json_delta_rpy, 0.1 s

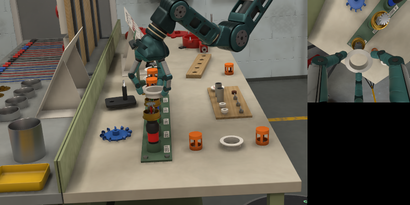R 499 357 217, 0 0 -100, -96 -26 0, 68, tips 0 -42 152, 37 21 153, -37 21 152. Base. Camera 346 1665 668, 11 -93 -35, -99 -9 -7

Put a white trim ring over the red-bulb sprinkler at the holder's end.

{"arm": {"position": {"x": 2.5, "y": -1.4, "z": -4.0}, "rotation": {"roll": -0.3, "pitch": 0.0, "yaw": -0.6}, "grip": 0.36}}
